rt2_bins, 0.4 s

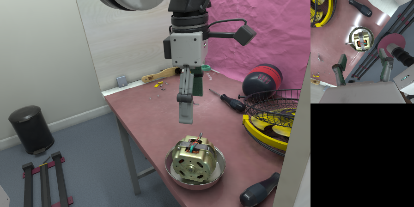R 571 39 204, 0 0 -100, -75 -66 0, 99. Camera 345 -280 436, 35 80 -49, 88 -46 -12

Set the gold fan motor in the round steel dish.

1 128 128 128 128 128 128 55
